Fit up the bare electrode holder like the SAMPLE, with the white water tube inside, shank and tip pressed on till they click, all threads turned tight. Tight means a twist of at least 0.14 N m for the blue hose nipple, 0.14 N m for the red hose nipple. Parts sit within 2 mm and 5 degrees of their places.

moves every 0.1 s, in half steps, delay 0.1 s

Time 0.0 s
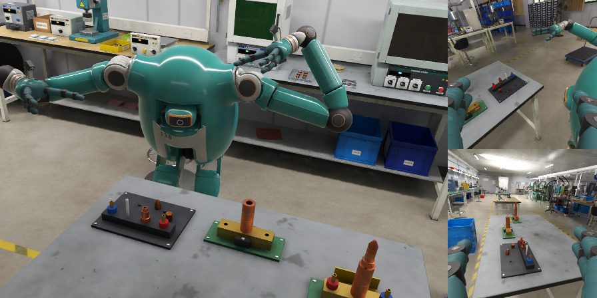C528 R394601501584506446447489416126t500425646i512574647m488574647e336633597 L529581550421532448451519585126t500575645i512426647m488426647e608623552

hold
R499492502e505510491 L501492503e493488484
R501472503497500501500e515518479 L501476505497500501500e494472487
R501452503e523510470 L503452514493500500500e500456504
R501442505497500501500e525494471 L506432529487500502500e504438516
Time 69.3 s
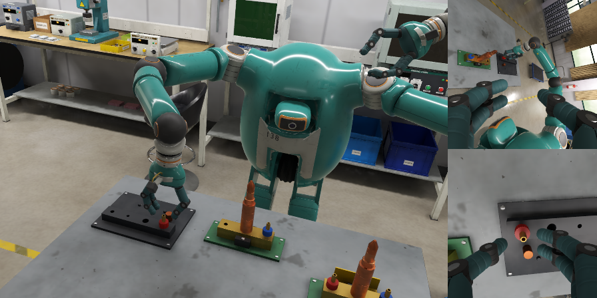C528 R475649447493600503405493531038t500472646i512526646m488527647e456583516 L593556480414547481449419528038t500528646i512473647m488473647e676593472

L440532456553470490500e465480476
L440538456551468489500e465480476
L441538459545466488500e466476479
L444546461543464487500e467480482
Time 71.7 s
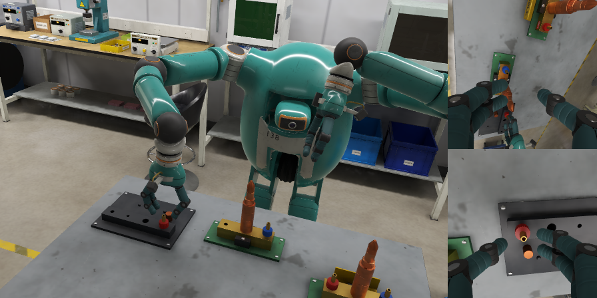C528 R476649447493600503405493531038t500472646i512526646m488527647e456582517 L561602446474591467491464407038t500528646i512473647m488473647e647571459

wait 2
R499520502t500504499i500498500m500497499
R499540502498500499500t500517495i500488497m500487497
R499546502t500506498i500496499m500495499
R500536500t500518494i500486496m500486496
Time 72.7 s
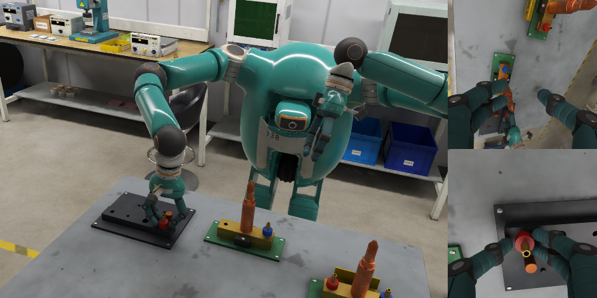C528 R475657448494600502405494531026t500479644i512522646m488522646e456587517 L561602446474591467491464407038t500528646i512473647m488473647e647571459

Rt500502501i500496500m500496500
Rt500505500i500494500m500494500 L498504496503500499500
Rt500506500i500494500 L496510495505500496500
Rt500503500i500498500m500498500 L493516493506500494500
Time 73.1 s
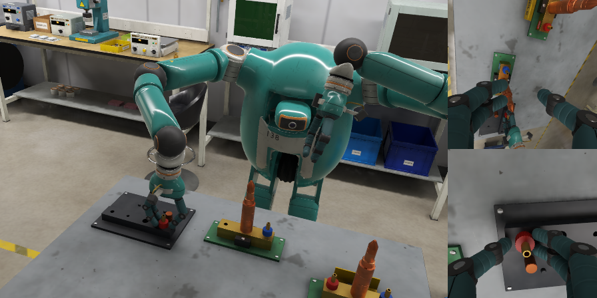C528 R476658448494600502405494531024t500479646i512520647m488520647e456587517 L561602445475591468491465407038t500528646i512473647m488473647e647571459

Rt500511496i500491497m500491497 L492518490509500494500
Rt500522490i500483493m500483493 L488526488511500493500
R499496502t500529485i500478490m500478490 L486532489512500491500
R500474500t500528486i500481492m500481492 L484534488511500490500
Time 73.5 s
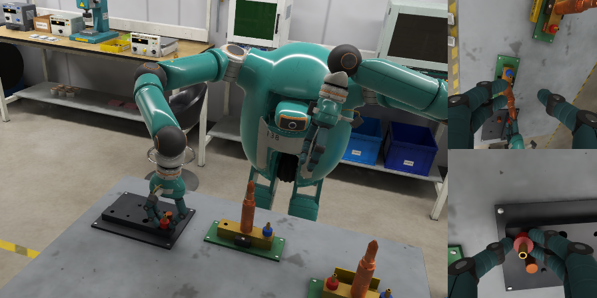C528 R476657448494600502405494531017t500480646i512514645m488514645e456587517 L559608443481595476489473404038t500528646i512473647m488473647e642574457

R504450500499502502500i500484494m500484494 L483534490511500490500
R516442500500508500500i500483493m500483493 L482536491512500491500
R525454501500516500500t500524488m500482492 L482538491512500491500
R531470500500526500500t500523489 L479538492512500491500
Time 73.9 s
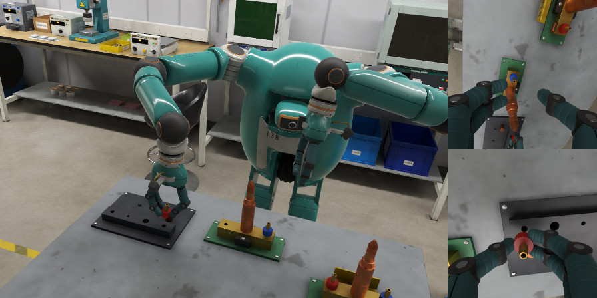C528 R478648448494600502407493535014t500483644i512515646m488515646e456583517 L555615442487598483487482403038t500528646i512473647m488473647e636576456

R531482500500532500500 L478538494511500490500
R532490501500536500500 L478538494510500492500
R536496503500536500500t500522490i500483493m500483493 L478540494510500492500
R539498501500536500500 L478540494510500492500
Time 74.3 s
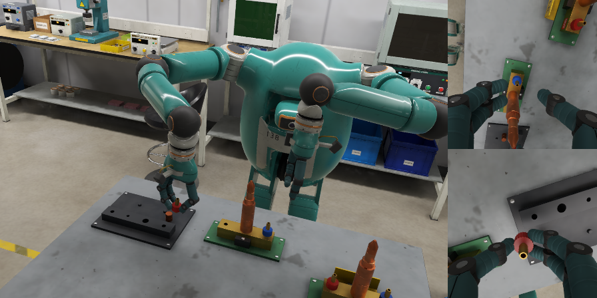C528 R484644448494600503418493557014t500483644i512515646m488515646e458581515 L551623440493599492486491401038t500528646i512473647m488473647e628580455

R540498499500536500500 L479538496510500492500
R539498501500536500500t500521491 L480534497509500494500
R539498501500536500500 L482532498508500495500
R539498501500536500500 L486528501
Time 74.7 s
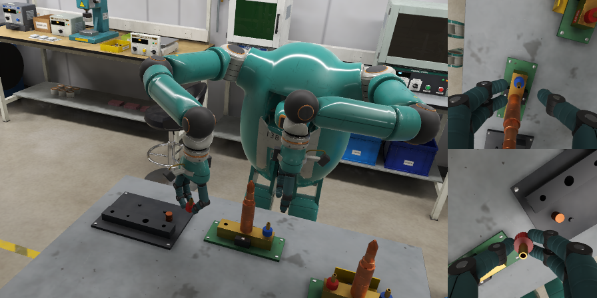C528 R493644448495600505436493576015t500483645i512515646m488515646e461581512 L547631440499600499486499401038t500528646i512473647m488473647e621583455

R539498501500536500500 L488526500
R538498502500536500500t500520491i500484493m500484493 L490526501
R538498502500534500500 L492526502
R538500502501534498500t500519492i500485494 L493526503
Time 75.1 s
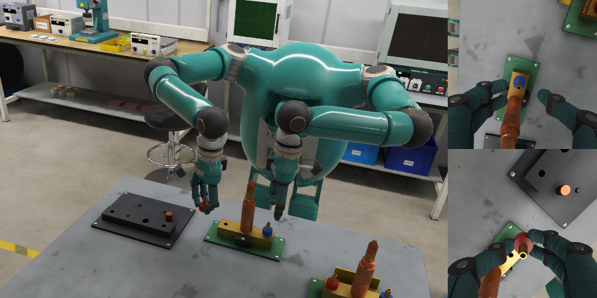C528 R501644449497600506458493591015t500483645i512515646m488515646e464580509 L544637440500600500486500401038t500528646i512473647m488473647e617586455

R537504501500534500500m500485494 L493526503
R538510500500530500500 L493526503
R537514501500522500500 L495524501
R535522500500512500500 L495520501
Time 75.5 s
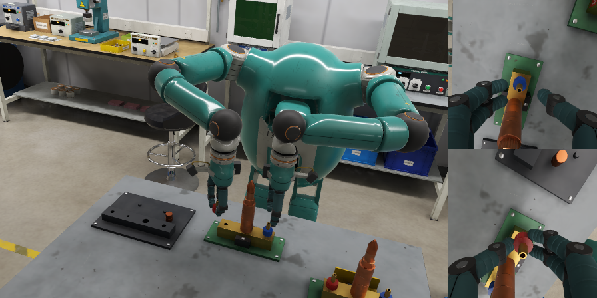C528 R510645449498600507480493598015t500483645i512515646m488515646e468581507 L543642440500600500486500401038t500528646i512473647m488473647e616589456

R532528501 L495514501
R521520501
hold
L500500500
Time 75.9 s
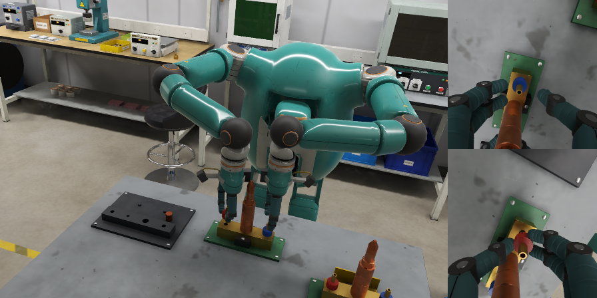C528 R515649449498600507484493598015t500483645i512515646m488515646e471584504 L542645440499600500486500401038t500528646i512473647m488473647e616591456

Rt500518493
L500502500t500496500i500504500m500504500
R499502502497500498500 L497508501t500489497i500508498m500508498
R497502501493500496500i500486494 L495516504t500497500i500503500m500503500
R497504501493500496500t500517493m500486494 L493520503t500488497i500509498m500509498
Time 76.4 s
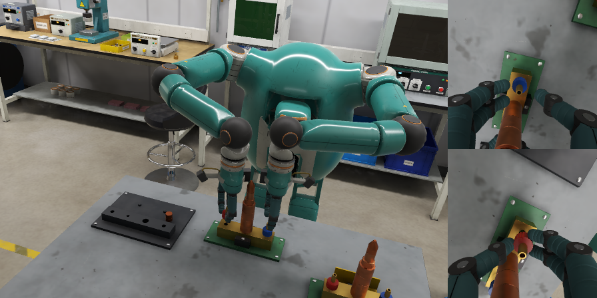C528 R515650449499600505483495598015t500483645i512515646m488515646e470584505 L542646441499600500486500401027t500522644i512478646m488478646e615591456

R497504501493500496500i500487495m500487495 L495518501t500503501i500499501m500499501
R497504501493500496500t500516494 L497516501
R496502502493500496500t500515494 L499514502i500496501m500496501
R499504502495500497500i500488495 L499514502
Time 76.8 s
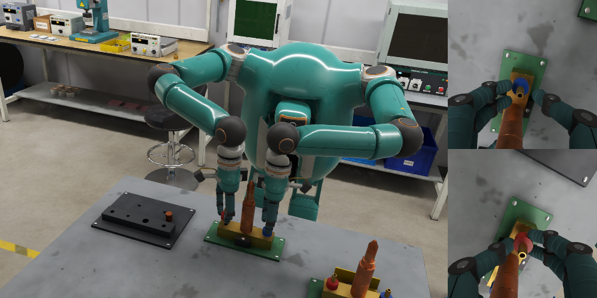C528 R514650450503600500483501599015t500482645i512515646m488515646e466584508 L541650441500600500486500401028t500523645i512478647m488478647e614594456

R499506502495500497500m500488495 L499514502
R500510500e495498504 L500514500
R500510500 L498512499
R500512500 L500512500
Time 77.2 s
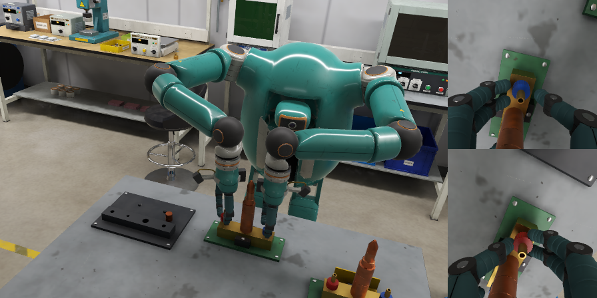C528 R514652450504600497483503599015t500482645i512515646m488515646e465585509 L541653441500600500486500401030t500524645i512477647m488477647e614595456

R500514500 L500512500
R500510500 L500508500
hold
Rt500516493i500487495m500487494
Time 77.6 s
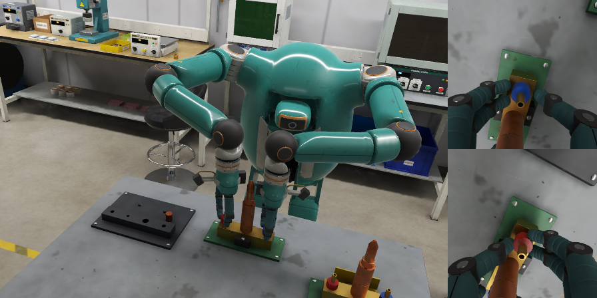C528 R514653450504600497483504599015t500482645i512514645m488515646e465585509 L541655441499600500486500401030t500524645i512477647m488477647e614596456

hold
R500504500t500518492m500486494
R500494500t500520492i500485494m500484494
R500484500t500522490i500483493m500483493
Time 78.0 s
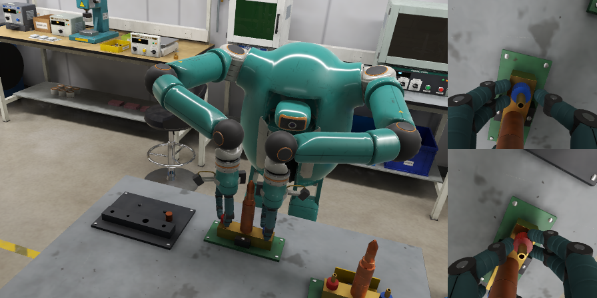C528 R514653450504600497483503599015t500482645i512514645m488515645e465585509 L541655441499600500486500401030t500524645i512477647m488477647e614596456

R500484500
Rt500521490
Rt500520491i500484493
hold
hold
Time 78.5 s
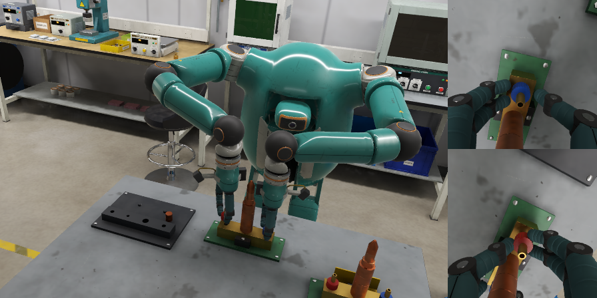C528 R514651450504600497483503599015t500483645i512514645m488515645e465584509 L541655441499600500486500401030t500524645i512477647m488477647e614596456

R502500501497500501500
R502502501496500500500
R502504501496500500500
R500506500496500500500
R500508500
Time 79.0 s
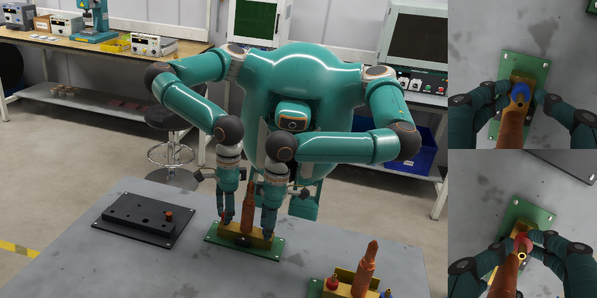C528 R515651450504600495483506598015t500483645i512514645m488515645e464584509 L541655441499600500486500401030t500524645i512477647m488477647e614596456

R500510500
R500512500
R500512500
hold
